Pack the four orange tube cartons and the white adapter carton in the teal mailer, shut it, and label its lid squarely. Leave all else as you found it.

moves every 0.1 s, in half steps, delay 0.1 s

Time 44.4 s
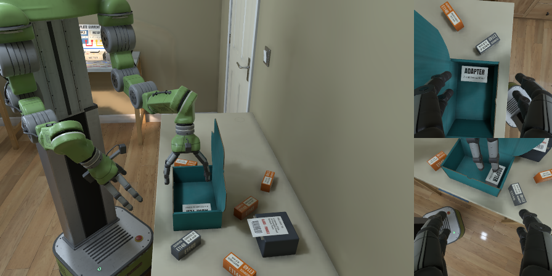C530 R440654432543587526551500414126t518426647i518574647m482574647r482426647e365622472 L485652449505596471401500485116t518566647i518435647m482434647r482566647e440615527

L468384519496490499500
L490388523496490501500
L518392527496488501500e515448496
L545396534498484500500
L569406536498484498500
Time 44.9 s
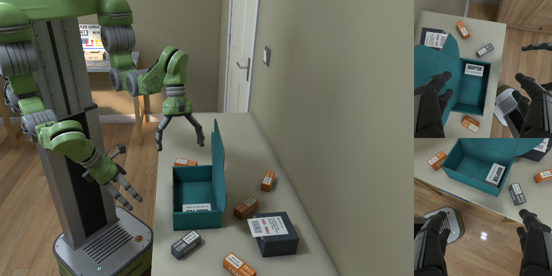C530 R440654432543587526551500414126t518426647i518574647m482574647r482426647e365622472 L484620455509594467404500474116t518566647i518435647m482434646r482566647e439600529

L587420539498486498500
L598436541500488498500
L609454541500490498500
L615472538498492498500
L618492536496494499500e572484504
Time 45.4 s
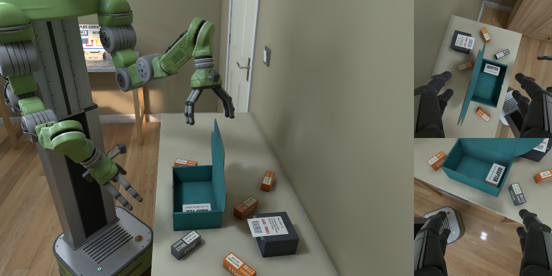C530 R440654432543587526551500414126t518426647i518574647m482574647r482426647e365622472 L511606465513594468407501464116t518566647i518435647m482434646r482566647e453587529

Re503500496 L618512536496496497500e572500504
L614532536494496497500
L607550537494494497500
L599564539494492497500
L587578539493486495500
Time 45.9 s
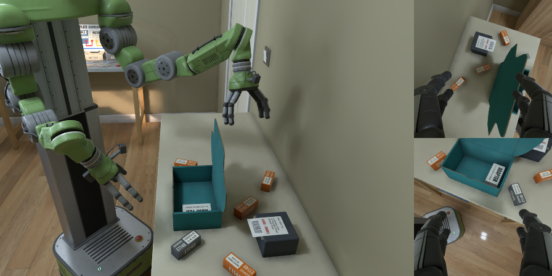C530 R440654432543587526551500414126t518426647i518574647m482574647r482426647e365622472 L540615474515593465409499460116t518566647i518435647m482434646r482566647e470588532

L574590541493478495500
L561602545493472495500
L549608547493466495500
L537614547495460495500
L528614547495456493500
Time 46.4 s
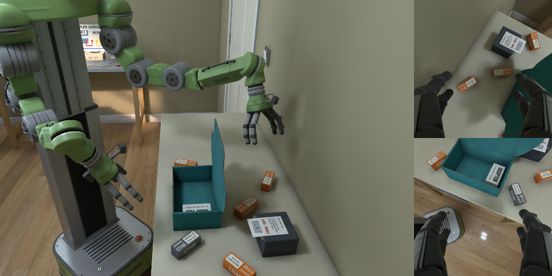C530 R440654432543587526551500414126t518426647i518574647m482574647r482426647e365622472 L557640486526590466422499437116t518566647i518435647m482434646r482566647e472603539

L521618546495454493500
L515620545495454493500
L511618540497456491500
L510616536497458491500
L508604526499466494500
